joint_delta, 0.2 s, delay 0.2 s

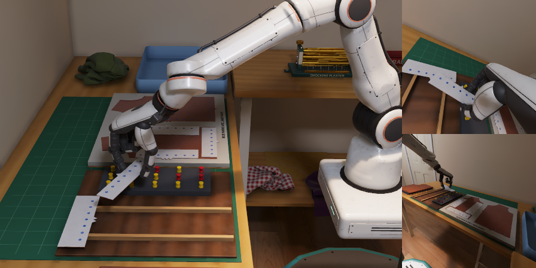R joints -19 19 96 -52 49 56, 708 138 97, 2 0 -100, 90 -43 2, 24, tips 22 35 176, 21 96 178, 10 64 89, -14 59 80, -31 59 73. Torso joints 347. Base. Camera 547 1293 785, -1 -89 -46, -100 0 1

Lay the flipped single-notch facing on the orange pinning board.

R514492510428620607485t501510498i501491498m500501499r500501500l500500500 B500500500
